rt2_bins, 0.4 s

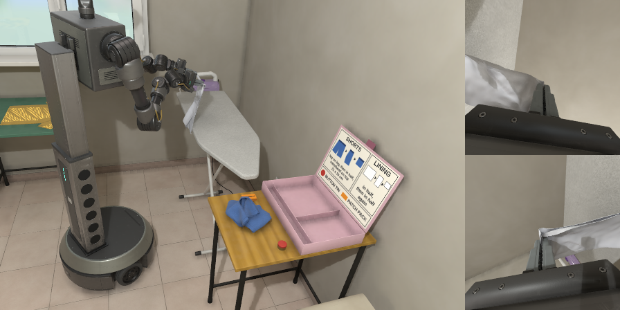R 614 -136 348, 96 -2 -29, -29 10 -95, 3. L 650 -36 366, 81 -51 -30, 29 -11 95, 2. Base. Camera -648 -1543 1049, 64 56 -53, 70 -71 9

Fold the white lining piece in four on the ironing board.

0 119 109 127 128 128 128 242 119 109 124 128 128 128 255 128 128 128
